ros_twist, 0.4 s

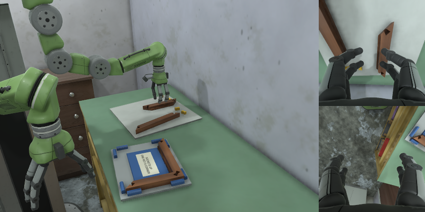R 632 -65 205, 0 0 -100, 0 100 0, 126, tips 18 -74 147, 18 74 147, -18 74 147, -18 -74 147. L 210 662 77, 0 -1 -100, -94 34 0, 42, tips 18 29 147, 18 -29 146, -18 -28 146, -18 29 146. Base. Camera 1204 -241 653, -68 61 -42, 69 73 -5

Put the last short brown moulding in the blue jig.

right_twist: {linear: {x: 0.000, y: 0.000, z: 0.000}, angular: {x: 0.00, y: 0.00, z: 0.00}}
right_gripper: {position: 0.126}
right_thumb: {thumb_x: 0.000, thumb_y: 0.000, thumb_z: 0.000}
right_index: {index_x: 0.000, index_y: 0.000, index_z: 0.000}
right_middle: {middle_x: 0.000, middle_y: 0.000, middle_z: 0.000}
right_ring: {ring_x: 0.000, ring_y: 0.000, ring_z: 0.000}
left_twist: {linear: {x: -0.069, y: 0.066, z: -0.036}, angular: {x: 0.01, y: 0.00, z: 0.02}}
left_gripper: {position: 0.042}
left_thumb: {thumb_x: 0.000, thumb_y: 0.000, thumb_z: 0.000}
left_index: {index_x: 0.000, index_y: 0.000, index_z: 0.000}
left_middle: {middle_x: 0.000, middle_y: 0.000, middle_z: 0.000}
left_ring: {ring_x: 0.000, ring_y: 0.000, ring_z: 0.000}
cmd_vel: {linear: {x: 0.000, y: 0.000}, angular: {z: 0.000}}
